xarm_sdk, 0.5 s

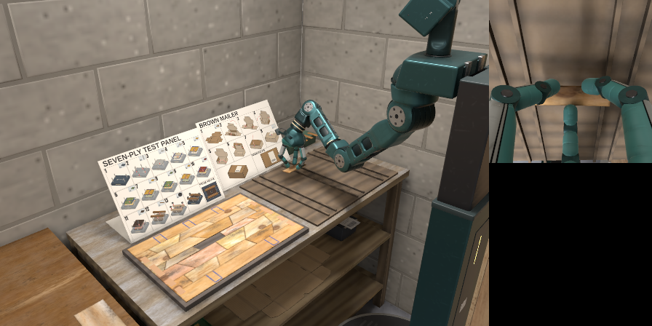R 577 -78 85, 1 0 -100, -53 -85 0, 32, tips 0 -23 152, 21 12 152, -22 13 153. Base. Camera -427 1156 867, 65 -62 -44, -70 -71 -3
arm.set_servo_cartesian([576.8, -78.4, 85.4, -180.0, -0.5, -31.9])
arm.set_gripper_position(184)
arm.move_thumb(0.0, -23.3, 151.6)
arm.move_index(21.1, 12.2, 152.0)
arm.move_middle(-21.7, 12.5, 152.7)
base.move(0.0, 0.0, 0.0)

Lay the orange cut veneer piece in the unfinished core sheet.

arm.set_servo_cartesian([556.9, 56.4, 87.3, -180.3, 0.1, -31.0])
arm.set_gripper_position(169)
arm.move_thumb(0.0, -23.2, 151.5)
arm.move_index(20.2, 11.8, 151.7)
arm.move_middle(-19.9, 11.6, 151.9)
